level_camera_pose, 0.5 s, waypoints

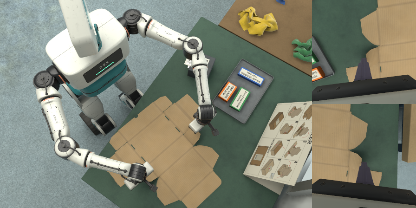R -88 1492 148, 0 100 0, -76 0 -65, 0. L 194 1492 394, 1 100 0, -75 1 -66, 0. Base. Camera 2346, -1 94 33, 100 1 0
R478873287500600500424500435000 L549873349501600500425501434000 B500500500

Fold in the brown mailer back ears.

R474876284500600500424500435000 L553876352500600500424500435000
